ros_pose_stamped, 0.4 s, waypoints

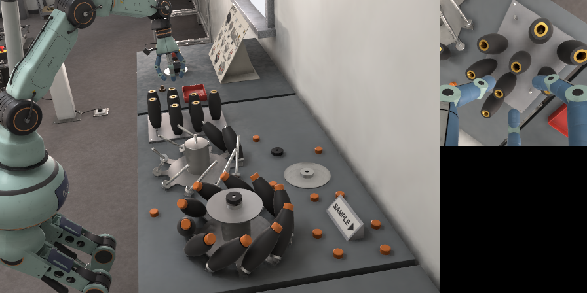R 451 322 206, 9 -24 -97, -8 97 -24, 57, tips 0 -36 147, 32 18 146, -31 19 147. Base. Camera 542 -1419 895, 3 86 -51, 99 -8 -7
pose: {position: {x: 0.4513, y: 0.3217, z: 0.2056}, orientation: {x: -0.043, y: 0.991, z: -0.121, w: 0.041}}
gripper: {position: 0.0569}
thumb: {thumb_x: 0.0000, thumb_y: -0.0363, thumb_z: 0.1469}
index: {index_x: 0.0318, index_y: 0.0181, index_z: 0.1462}
middle: {middle_x: -0.0314, middle_y: 0.0186, middle_z: 0.1469}
base: {forward: 0.0000, left: 0.0000, turn_left: 0.000}

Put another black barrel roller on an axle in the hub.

pose: {position: {x: 0.4421, y: 0.3675, z: 0.1917}, orientation: {x: 0.084, y: 0.995, z: -0.049, w: 0.012}}
index: {index_x: 0.0310, index_y: 0.0176, index_z: 0.1462}
middle: {middle_x: -0.0312, middle_y: 0.0186, middle_z: 0.1470}
